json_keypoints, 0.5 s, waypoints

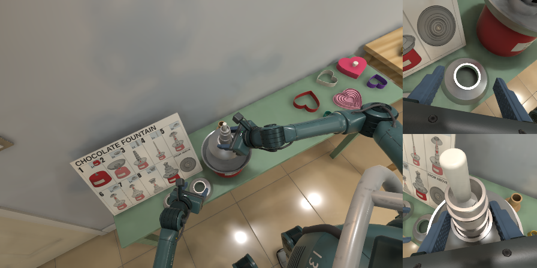R 529 1 215, 63 41 -66, 60 -79 8, 58. L 458 177 87, 48 -49 -73, -71 -71 0, 74. Base. Camera 183 171 918, 50 -13 -86, -44 -89 -13
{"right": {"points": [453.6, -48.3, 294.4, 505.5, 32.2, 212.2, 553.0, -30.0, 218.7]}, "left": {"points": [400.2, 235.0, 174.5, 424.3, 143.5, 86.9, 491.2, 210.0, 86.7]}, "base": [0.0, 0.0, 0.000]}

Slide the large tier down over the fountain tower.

{"right": {"points": [458.4, -53.7, 263.7, 507.3, 30.0, 184.4, 551.3, -27.3, 184.0]}, "left": {"points": [400.2, 234.9, 174.6, 424.3, 143.5, 87.0, 491.2, 210.0, 86.7]}, "base": [-0.1, 0.0, 0.000]}
